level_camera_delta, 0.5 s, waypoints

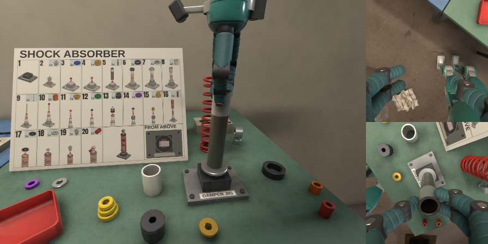R 62 72 270, 1 100 1, 26 -1 97, 20, tips 0 -18 145, 12 17 146, -12 20 146. L -367 -37 -109, 0 100 0, 79 0 61, 60, tips 0 39 145, 12 -38 146, -12 -38 146. Base. Head -38 25. Camera 274, 0 42 91, 100 0 0

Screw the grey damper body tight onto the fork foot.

R500500501501619501485t500524489i500482493m500481493 L500500500500500500501t500500500i500500500m500500500 B499500500
